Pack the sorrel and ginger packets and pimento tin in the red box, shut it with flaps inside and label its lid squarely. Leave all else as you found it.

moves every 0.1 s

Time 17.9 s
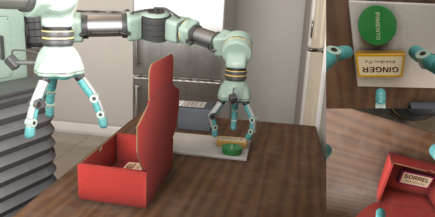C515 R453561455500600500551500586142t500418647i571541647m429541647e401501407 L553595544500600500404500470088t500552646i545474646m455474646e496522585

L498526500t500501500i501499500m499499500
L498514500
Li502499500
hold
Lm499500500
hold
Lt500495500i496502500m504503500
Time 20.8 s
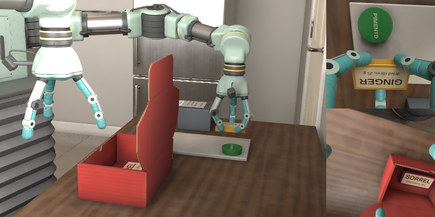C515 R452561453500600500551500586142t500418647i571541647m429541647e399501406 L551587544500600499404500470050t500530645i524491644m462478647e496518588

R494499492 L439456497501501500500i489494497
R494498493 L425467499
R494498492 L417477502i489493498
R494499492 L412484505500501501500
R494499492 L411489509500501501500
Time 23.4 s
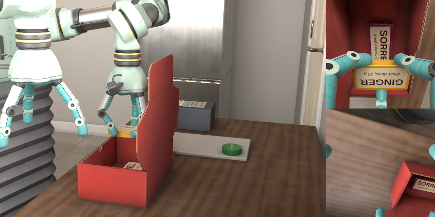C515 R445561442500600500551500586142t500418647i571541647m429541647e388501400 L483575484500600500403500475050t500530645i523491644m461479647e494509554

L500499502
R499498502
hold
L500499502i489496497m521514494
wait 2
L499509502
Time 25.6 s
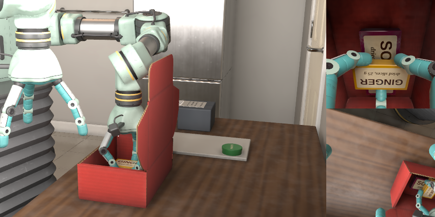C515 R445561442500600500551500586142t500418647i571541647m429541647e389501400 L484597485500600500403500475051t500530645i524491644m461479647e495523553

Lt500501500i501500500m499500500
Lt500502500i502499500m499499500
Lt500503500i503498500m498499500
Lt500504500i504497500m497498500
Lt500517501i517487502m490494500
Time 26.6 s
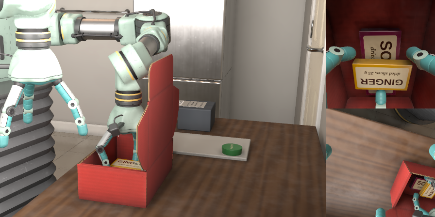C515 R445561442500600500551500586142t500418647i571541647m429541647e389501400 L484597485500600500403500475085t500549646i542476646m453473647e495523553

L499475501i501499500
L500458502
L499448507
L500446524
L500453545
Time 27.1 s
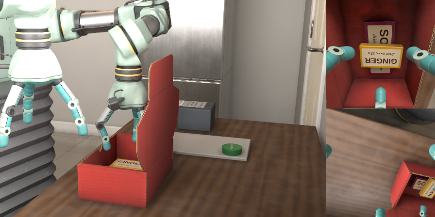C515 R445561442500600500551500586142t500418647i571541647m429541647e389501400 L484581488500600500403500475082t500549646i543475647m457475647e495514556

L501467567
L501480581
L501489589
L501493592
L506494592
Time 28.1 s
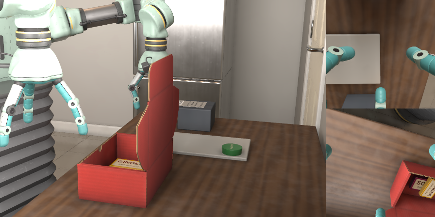C515 R445561442500600500551500586142t500418647i571541647m429541647e389501400 L501573543500600499403499475082t500549646i543475647m457475647e487509612

L588501502
L589502491
L588505481
L585508474
L579515470
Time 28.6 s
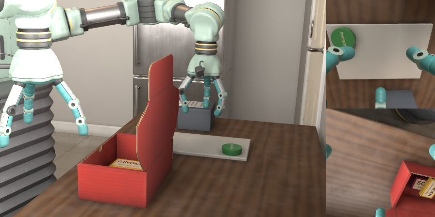C515 R445561442500600500551500586142t500418647i571541647m429541647e389501400 L534575538499600500403499474082t500549646i543475647m457475647e492510598

L570522469
L552529475
L532533482
L515527490
L505517495
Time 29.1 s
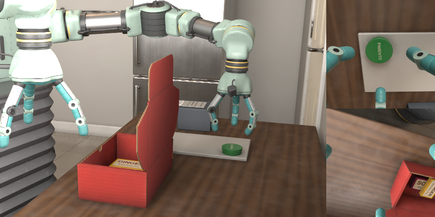C515 R445561442500600500551500586142t500418647i571541647m429541647e389501400 L551586531499600500403499475082t500549646i543475647m457475647e497517576

hold
hold
hold
R499499500
hold
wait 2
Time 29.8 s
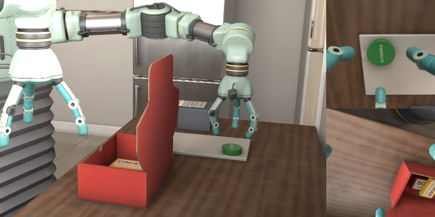C515 R445561442500600500551500586142t500418647i571541647m429541647e389501400 L552587530500600500403500475082t500549646i543475647m457475647e497518575

L497498499
hold
hold
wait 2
L498513501t500498500i498501500m502501500
L498527501t500494500i492504499m508504499
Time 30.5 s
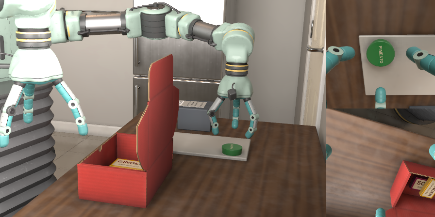C515 R445561442500600500551500586142t500418647i571541647m429541647e389501400 L551587530500600500403500475082t500549646i543476647m457475647e497519575

L498537501t500497500i497502500m503502500
L499537500t500492500i491505499m509505499
L499526500t500502500i503499500m498499500
hold
hold
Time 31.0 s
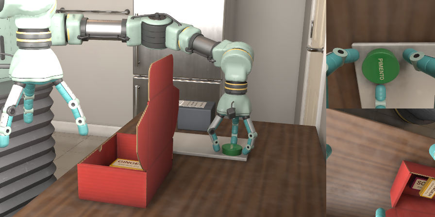C515 R445561442500600500551500586142t500418647i571541647m429541647e389501400 L551600530500600500403500475073t500545646i538478646m462478646e497526574

hold
L498499501
hold
Lt500496500i496502500m504502500
Lt500495500
Li496502500m504502500
Lt500495500i496502500m504503500
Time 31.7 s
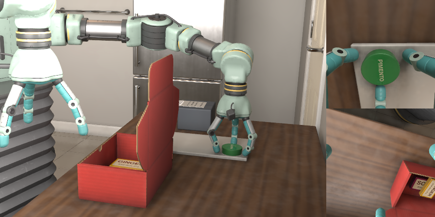C515 R445561442500600500551500586142t500418647i571541647m429541647e389501400 L551600530500600500403500475069t500543646i538479646m463479646e497526574

Lt500496500i496502500m504503500
Lt500495500i496502500m504502500
Lt500496500i496502500m504502500
Lt500496500i496502500m504502500
Lt500496500i496502500m504502500
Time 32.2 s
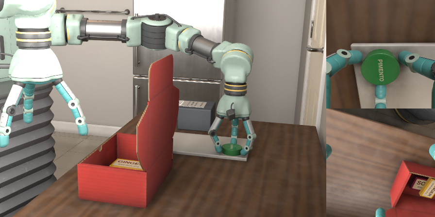C515 R445561442500600500551500586142t500418647i571541647m429541647e389501400 L551600530500600500403500475058t500537646i533481646m468481646e497526574

Lt500496500i496502500m504502500
Lt500496500i496502500m504502500
Lt500498500i498501500m503502500
Lt500493498i491505497m509506497
Lt500488496i485509495m515509494
L498497500t500487496i483510494m517510494
L498488500i484509494m516509494
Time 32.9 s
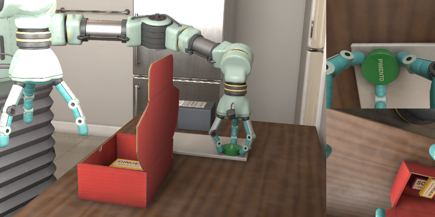C515 R445561442500600500551500586142t500418647i571541647m429541647e389501400 L551600530500600500403500475050t500533646i529483646m472484646e497526574

L498476500
L496461501
L491451503
L479446509
L465447516
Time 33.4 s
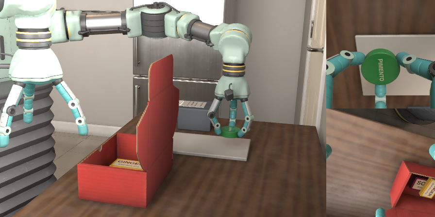C515 R445561442500600500551500586142t500418647i571541647m429541647e389501400 L550588531500600500403500475050t500533646i529483646m472484646e497518578

L449456524
L436466528
L426476528
L420483524
L416488517
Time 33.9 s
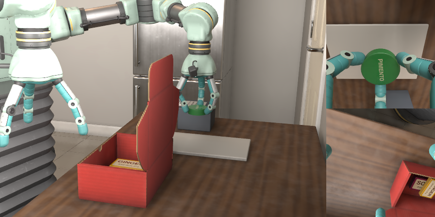C515 R445561442500600500551500586142t500418647i571541647m429541647e389501400 L528575540501600500403501475050t500533646i529483646m472484646e491509601

L415492509
L416495497
L420498483
L432499465
L446501449
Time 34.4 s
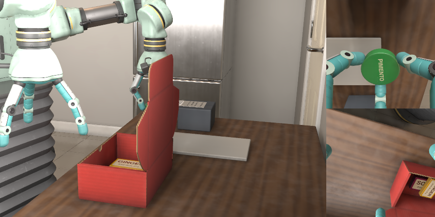C515 R445561442500600500551500586142t500418647i571541647m429541647e389501400 L496573537501600500403501475050t500533646i529483646m472484646e488509609

L463501437
L475501430
L483501427
L487500425
L488501425
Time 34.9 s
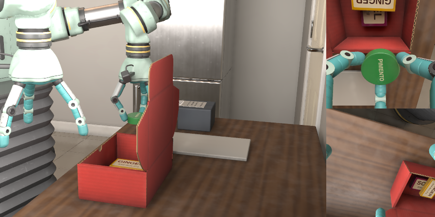C515 R445561442500600500551500586142t500418647i571541647m429541647e389501400 L487574511500600500403500474050t500533646i529483646m472484646e495508583

L489500426
L490501434
L492500445
L495500463i485509495m515510494
hold
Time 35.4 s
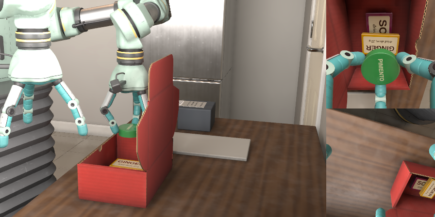C515 R445561442500600500551500586142t500418647i571541647m429541647e389501400 L484575489500600500403500474050t500533646i529483646m472484646e494508559

hold
hold
hold
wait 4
L500499502
hold
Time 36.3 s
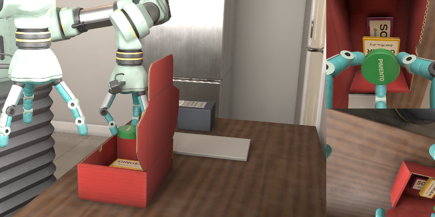C515 R445561442500600500551500586142t500418647i571541647m429541647e389501400 L484575488500600500403500475050t500533646i529483646m472484646e494508557

hold
hold
hold
L500507501
L500517501t500487496i486510495
L500531501
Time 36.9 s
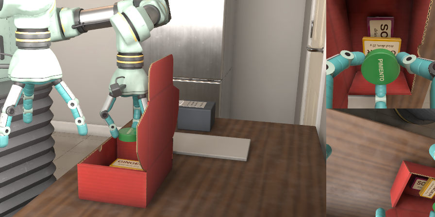C515 R445561442500600500551500586142t500418647i571541647m429541647e389501400 L484577488500600500403500475050t500533646i529484646m472484646e494509557

L499539501
L499540501
L499534501
L499525501
L499517501
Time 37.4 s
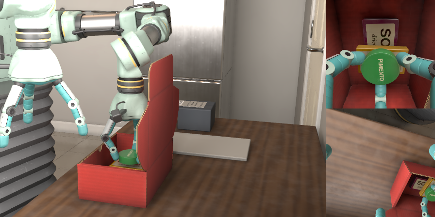C515 R445561442500600500551500586142t500418647i571541647m429541647e389501400 L485591488500600500403500475050t500533646i529484646m472484646e495518556

hold
L499504501
L499501501
hold
hold
hold
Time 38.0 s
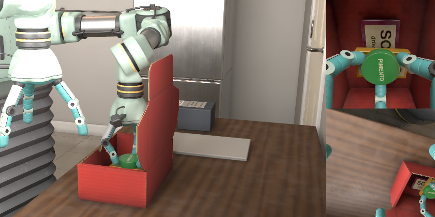C515 R445561442500600500551500586142t500418647i571541647m429541647e389501400 L484593488500600500403500475050t500533646i529484646m472484646e495519556

R502498505501498499500t500508500i493496500m507496500 Lt500493498i492505498m508505498
R504496510502496498500t500512500i490494500m510494500 Lt500501500i499500500m501500500
R508494517503493496500t500511500i490494500m510494500 Lt500502500i501499500m499499500
R511493522503492495500t500509499i491495499m509495499 L499497501t500503500i502499500m498499500
R512492525504490495500t500506500i491495500m509495500 L499488501t500503500i503498500m497498500
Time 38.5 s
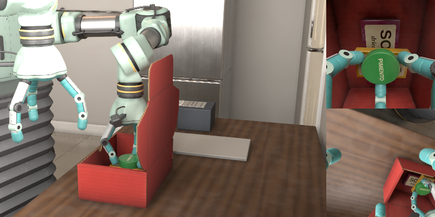C515 R447560445503600503546496589121t500431647i559534647m441534647e390501401 L484593488500600500403500475054t500536646i531483646m470483646e495519556

R513492526504490494500t500505500i491495500m509495500 L499476501t500505500i505497500m495497500
R513492526504490494500t500505500i490494500m510494500 L499461504i504498500
R513492526504490494500t500507500i490494500m510494500 L497450509499499501500e499475512
R513493526504489494500t500508500i490494500m510494500 L494444523492491504500i501499500
R513492527504489494500t500508500i490494500m510494500 L491443538484481509500
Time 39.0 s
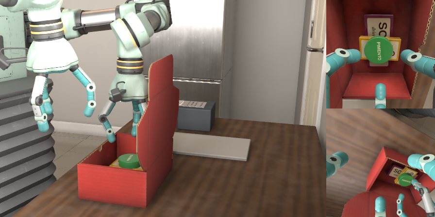C515 R453557456510599509532488594089t500442647i543525647m457525647e395502403 L483578491498600497404497471064t500540646i535480646m465480647e495512560

R514492527504489493500t500508500i490494500m510494500 L490446554477472514500
R514492527504490493500t500508500i490494500m510494500 L491448563473467519500
R514492527503490493500t500509500i489494500m511494500 L498451564472466523500
R513492526503490493500t500511500i489494500m511494500 L507452559473466526500
R513492525503490493500t500512500i489494500m511494500 L521453549474467529500
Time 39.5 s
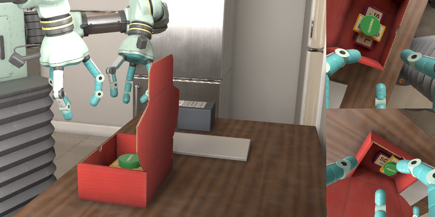C515 R459555466517597515517482597057t500456647i528516647m472516647e400503406 L482559512483590459429460442065t500541646i535480646m465480647e493518600

R513493525503490492500t500512500i494496500m506496500 L535454539475468532500
R513493524503490492500t500512500i495497500m505497500 L549454529476470535500
R513493525503490492500t500513500i496498500m504498500 L560454521477473537500
R513492524503490492500t500502499i496498499m504498499 L567454516478476539500
R513492525503490492500t500505498i491495497m509495497 L570454514479478540500
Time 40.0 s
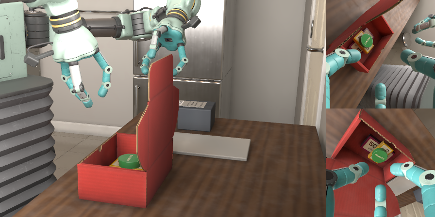C515 R465552475524595521503478597035t500471646i521512647m479512647e405504409 L502541521468561427480421443065t500541646i535480646m465480647e484525620

R513492525503490492500t500502499i498499499m502499499 L571455513480481542500
R512493525502490492500t500508499i494497498m506497498 L570455512480483542500
R511493522502491493500t500510497i491495495m509495495 L562460510482487539500
R509494518501493494500t500499501i503502501m497502501 L552466509485491533500
R505495512501495496500t500498502 L534477506490494523500
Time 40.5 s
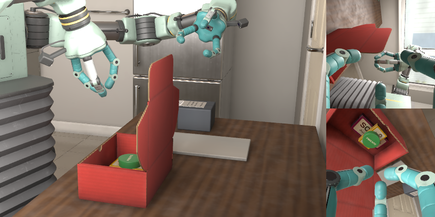C515 R470550484529592526489476596021t500478645i514509644m486509644e410505413 L526525524462523411533413463065t500541646i535480646m465480647e488528612

Ri508505504m492505504
hold
hold
Ri501500500m499500500
R499499500
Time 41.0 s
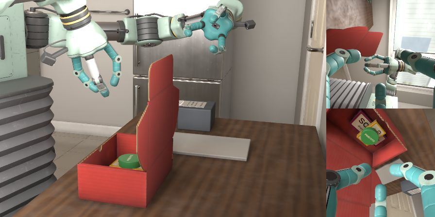C515 R470549485530591527487476596032t500476647i520512647m480512647e411505413 L529523525462518409541415467065t500541646i535480646m465480647e490529609

hold
hold
R499499499 L498498498
R498499498 L497498497
hold
hold
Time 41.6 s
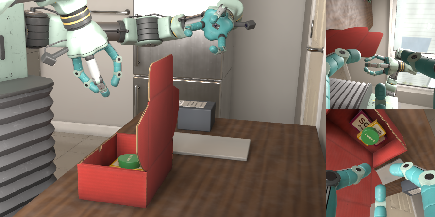C515 R470550485530591527487476596032t500476647i521512647m479512647e411505413 L529523524462518409541415466065t500541646i535480646m465480647e490529609

hold
hold
hold
B500492507
B500477519
B500460532
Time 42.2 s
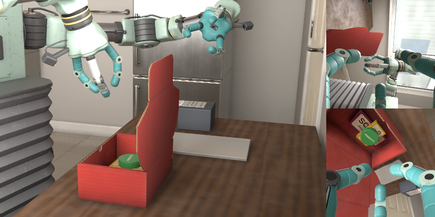C515 R470550485529592528484476596032t500476647i521512647m479512647e411505411 L528524526465517408542415468065t500541646i535480646m465480647e487529608

B500451539
B499450539
B499459532
B499476519
hold
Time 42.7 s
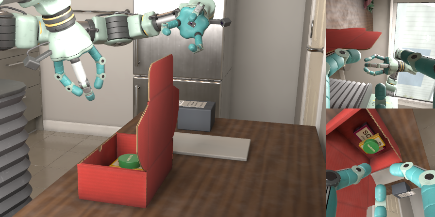C515 R463549476527591532474475593032t500476647i521512647m479512647e415505399 L516522522475518405544415472065t500541646i535480646m465480647e467529603

hold
hold
hold
hold
hold
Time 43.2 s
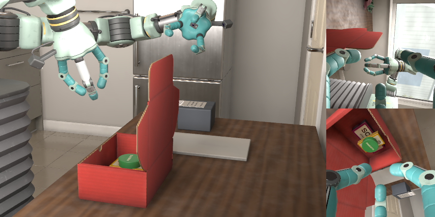C515 R464550478526591531475476594032t500476647i521512647m479512647e415505399 L517523525474518405545415472065t500541646i535480646m465480647e467529604

hold
hold
hold
hold
hold
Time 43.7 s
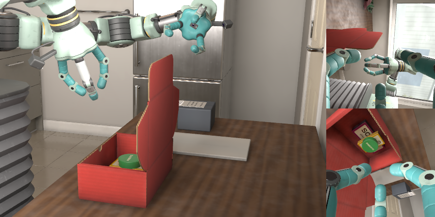C515 R464550478526591531475476594032t500476647i521512647m479512647e415505399 L517523525474518405545415472065t500541646i535480646m465480647e467529603

hold
R498502499 L498501499
R499509500e501511501 L498508500e502510497
R499518500e501520501 L498518500e502519497
R499527500e501529501 L498527500e502528497
